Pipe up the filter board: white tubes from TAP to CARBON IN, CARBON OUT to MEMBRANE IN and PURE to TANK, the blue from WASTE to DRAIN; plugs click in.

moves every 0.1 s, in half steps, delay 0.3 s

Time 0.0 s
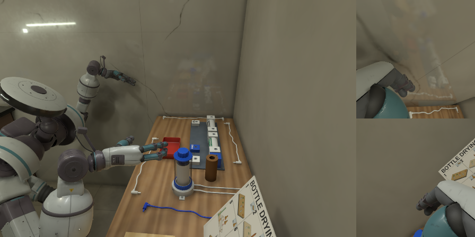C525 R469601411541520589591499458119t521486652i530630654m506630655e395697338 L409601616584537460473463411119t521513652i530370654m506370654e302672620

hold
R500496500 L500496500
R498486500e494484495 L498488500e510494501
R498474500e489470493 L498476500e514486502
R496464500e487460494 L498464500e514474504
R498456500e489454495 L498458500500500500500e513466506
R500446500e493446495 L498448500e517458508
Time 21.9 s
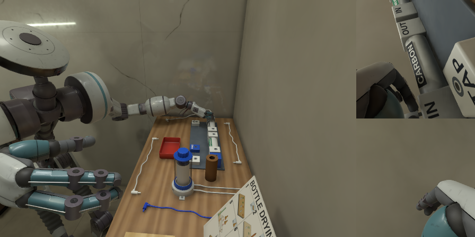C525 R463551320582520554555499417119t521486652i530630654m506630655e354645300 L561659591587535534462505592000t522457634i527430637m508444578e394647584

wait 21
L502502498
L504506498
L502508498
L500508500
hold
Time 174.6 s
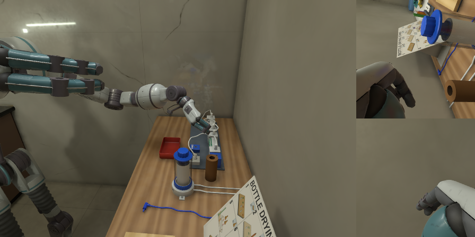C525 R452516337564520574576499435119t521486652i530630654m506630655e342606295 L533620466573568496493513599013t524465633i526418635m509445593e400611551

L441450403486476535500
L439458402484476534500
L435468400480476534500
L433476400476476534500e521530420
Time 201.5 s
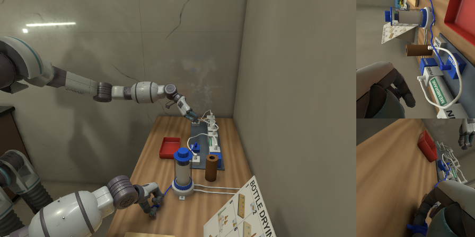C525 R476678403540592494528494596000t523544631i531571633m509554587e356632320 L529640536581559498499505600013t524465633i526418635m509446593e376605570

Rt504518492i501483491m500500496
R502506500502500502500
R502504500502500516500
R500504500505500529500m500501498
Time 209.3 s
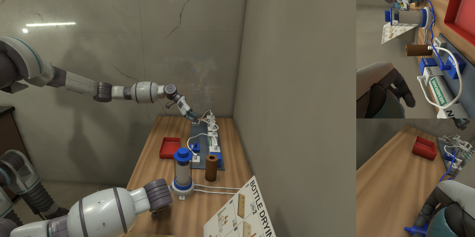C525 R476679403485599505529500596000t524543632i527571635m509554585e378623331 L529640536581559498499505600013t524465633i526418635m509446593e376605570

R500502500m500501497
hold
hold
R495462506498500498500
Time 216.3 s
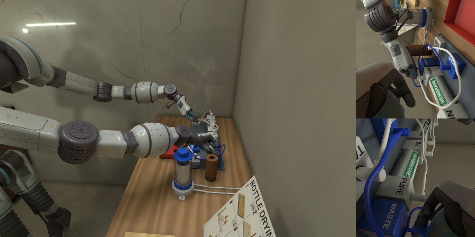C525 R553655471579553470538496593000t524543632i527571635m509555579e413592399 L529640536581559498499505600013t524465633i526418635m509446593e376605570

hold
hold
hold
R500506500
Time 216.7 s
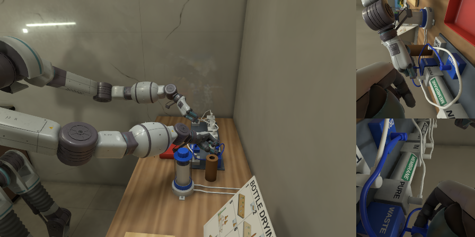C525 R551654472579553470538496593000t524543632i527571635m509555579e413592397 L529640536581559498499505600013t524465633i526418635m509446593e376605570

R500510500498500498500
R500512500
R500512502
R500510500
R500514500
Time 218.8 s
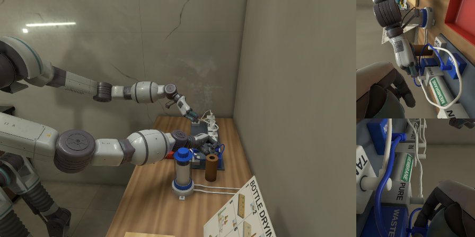C525 R551656472582551476537483591000t523543632i527571635m509555579e411598395 L529640536581559498499505600013t524465633i526418635m509446593e376605570

hold
R502508502
hold
hold
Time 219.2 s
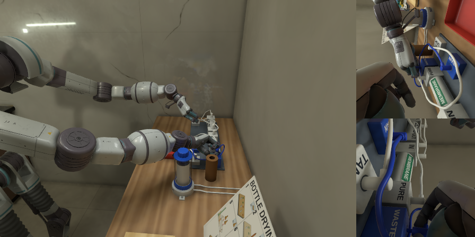C525 R551657472582552476537483591000t523543632i527571635m509555579e411597396 L529640536581559498499505600013t524465633i526418635m509446593e376605570

hold
R502508500
R502510500502500498500
R500510500
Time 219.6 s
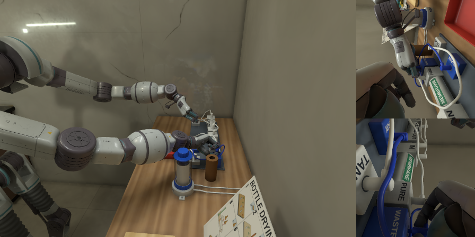C525 R551657472582552476537483591000t522543632i527571635m509555579e411597396 L529640536581559498499505600013t524465633i526418635m509446593e376605570

R498510502
R500510502e500498502
Re502494502
R502510500
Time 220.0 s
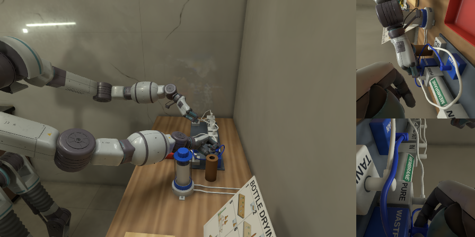C525 R551658472583551477537482591000t522543632i527571635m509555579e411598396 L529640536581558498499505600013t524465633i526418635m509446593e376605570

hold
hold
hold
R500504500t504516493i503483491m500501500
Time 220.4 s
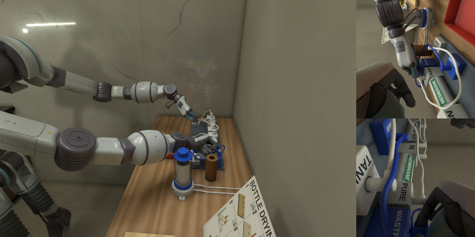C525 R551658472583551477537482591000t522543632i527571635m509555579e411597396 L529640536581559498499505600013t524465633i526418635m509446593e376605570

R498500502t503508497i501493496m500500505
R487500505t502497500i499504499m500499511
R475494507498500502500t501493501i497508500m500500510
R475472509492500503500t501492501i498508499m500501508
R486452498483500506500t501495501m500500504
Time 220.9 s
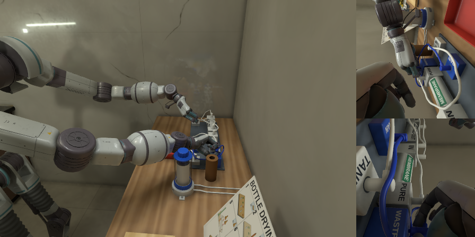C525 R551657472583552477537481591000t523544632i529572636m509555580e411597395 L529640536581559498499505600013t524465633i526418635m509446593e376605570

R497454490483500508500t500499500i499501500
R504472480487500507500e524444487
R508496479493500505500e513470491
R510506483
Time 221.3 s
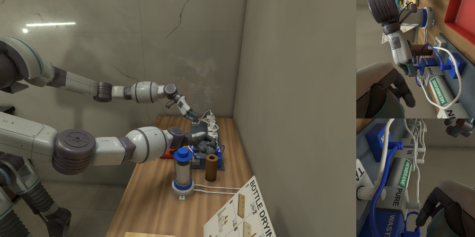C525 R547652473582551474537487592011t524536633i526580635m509555592e414592388 L529639536581558498499505600013t524465633i526418635m509446593e376605570

R505518491
R502518496
R500518500
R500526498
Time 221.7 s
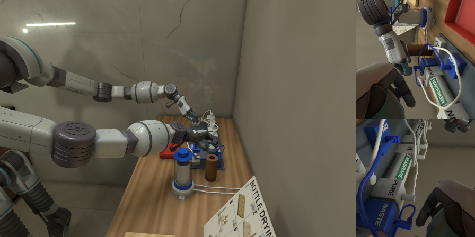C525 R548649469580553471537494593010t524537633i526580635m509554593e417585386 L529640536581559498499505600013t524465633i526418635m509446593e376605570

R500532498i500500501
R502536496i500500501
R502530496
R502530496
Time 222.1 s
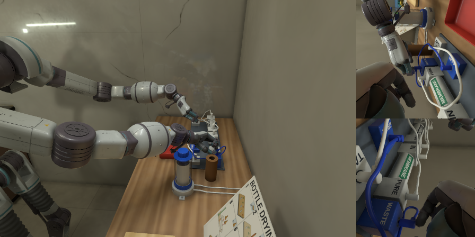C525 R548651469580552472537493593010t524537633i526580635m509554593e416587388 L529640536581558498499505600013t524465633i526418635m509446593e376605570

Rt500500501
hold
R502526498i500498502 L504498502
R502512502 L490486503501500506500
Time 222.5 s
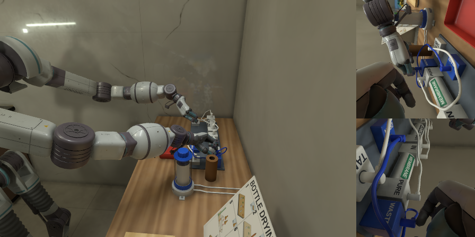C525 R548652469580553472537492593010t524537633i526581635m509554593e416588389 L528640536581559498499505600013t524465633i526418635m509446593e376605570

R499496506498500500500 L471470505501500510500t500502500i500498500
R497478510i500498501 L455454507498500514500t500505500i499495500e470454551
R490456513498500500500t500498499i500501500 L441450507498502518500t500509502i499492500
R476428513500500502500i500502499e516450468 L435442509500502518500t499510502i498490501
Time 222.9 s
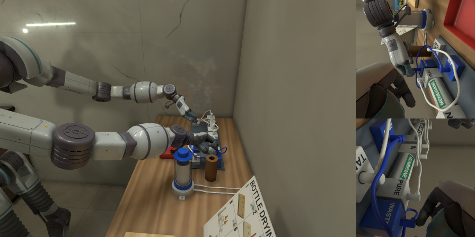C525 R548652469580553472537492592010t524537634i526580635m509554593e416588388 L527640536580560498499505600013t524465633i526418635m509446593e375605571

R456422511501500506500t500499500i500501499 L431448506500502518500t500507501
R436430501504498515500t500496500i499504499 L431456504500502520500t500504500
R418442495508498521500t500493501i499507500 L433460504498502520500
R413444488509498523500t500490501i499510500e507444418 L437458505498502520500
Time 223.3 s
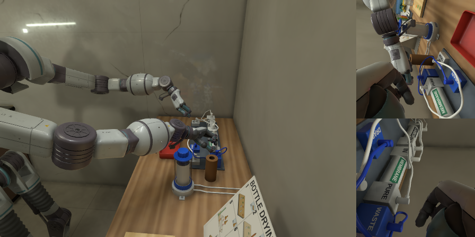C525 R546643472580553472537492592011t524536633i526580636m509554593e418583383 L515630538573569498498505600025t524473635i525410636m509446593e368594582

R409444490509498525500t500490502i499510502 L439458507500502520500
R409440490509500525500i499506501 L449464506500502516500
R406444491509500525500 L461478504499502512500
R411444490507498525500t500499500e498454443 L480492502499500508500
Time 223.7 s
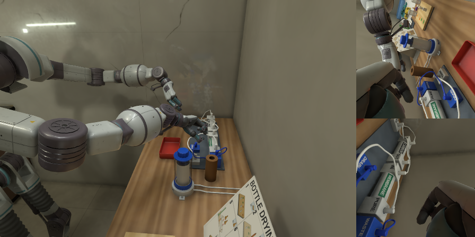C525 R530629471574563476537492593021t524529634i525587635m509554593e420572367 L501620538563577497498505600031t524477635i524407636m509446593e361584590

R417444491507498525500e498452449 L496498502500500504500
R430454492508500521500e496462461
R448468494506500517500 L502504500
R472484497
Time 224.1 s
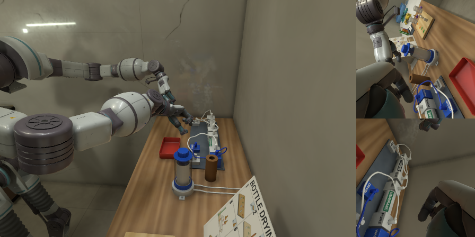C525 R510617470563575481537492593031t524523635i524593637m509554593e420562353 L492614540557582497498504600031t524477635i524407636m509446593e357577594

R488496501
hold
hold
hold
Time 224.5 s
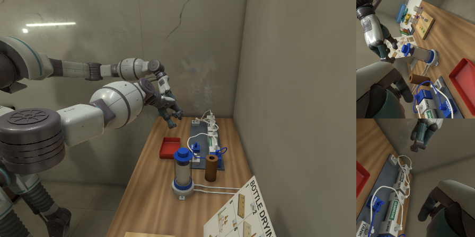C525 R499609469555582485537492593031t524523635i524593637m509554593e419557347 L492614539556583497499505600031t524477635i524407636m509446593e357577594

hold
hold
hold
hold
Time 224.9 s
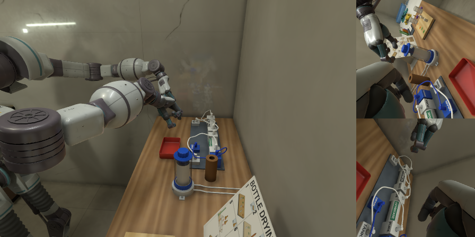C525 R498609469554582485537493593031t524523635i524593637m509554593e419557347 L492615540556583497499505600031t524477635i524407636m509446593e357578594

hold
hold
hold
hold
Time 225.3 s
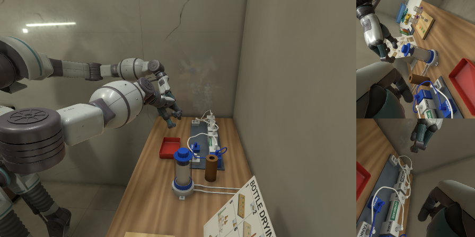C525 R498609469554582485537493593031t524523635i524593637m509554593e419557347 L492615539556583497499505600031t524477635i524407636m509446593e357578594

hold
hold
hold
hold
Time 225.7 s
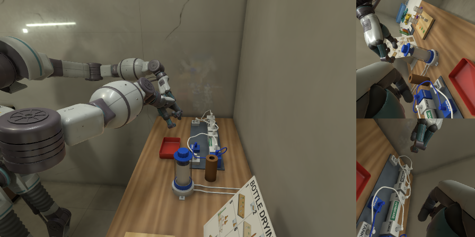C525 R498609469554582485537493593031t524523635i524593637m509554593e419557347 L492615539556583497499505600031t524477635i524407636m509446593e357578594

done
